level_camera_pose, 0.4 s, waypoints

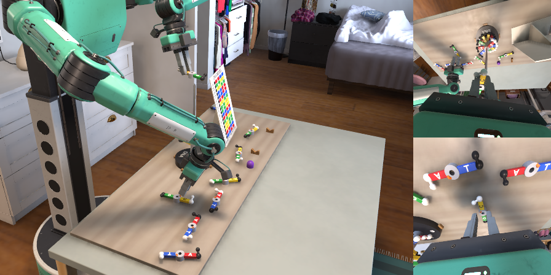R -48 706 968, -35 92 14, -37 0 -93, 21. L -56 412 1220, 27 93 -26, 71 0 71, 11. Base. Camera 770, 1 48 88, 100 -3 0
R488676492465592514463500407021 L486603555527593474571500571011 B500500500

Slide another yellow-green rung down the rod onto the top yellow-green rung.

L488606557528593475568500573000
